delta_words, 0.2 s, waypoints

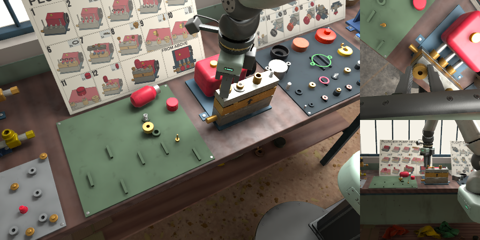R 112 493 460, 0 100 0, 26 0 97, 27. Camera 621, 1 80 60, 100 -1 0

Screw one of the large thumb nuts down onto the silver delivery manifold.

R up 1 open 10
